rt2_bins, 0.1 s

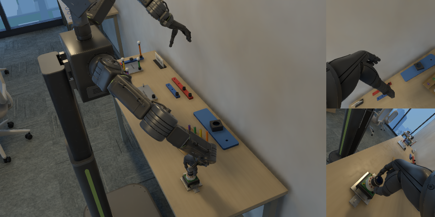R 295 -404 73, -1 1 -100, -12 99 1, 18, tips 9 18 105, 17 60 106, 5 38 58, -8 35 52, -18 34 47. L 474 -16 482, 0 0 -100, -100 0 0, 81, tips 13 10 103, 18 -89 104, 3 -90 105, -11 -90 102, -24 -88 86. Base. Camera -116 -1227 1079, 29 76 -58, 90 -42 -9

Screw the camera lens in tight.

0 128 128 128 128 128 128 227 127 129 128 129 126 128 128 128 128 128 128 128 128 128 128 128 128 128 128 128 128 0 128 128 128 128 128 128 128 128 128 128 128 128 128 128 128 128 128 128
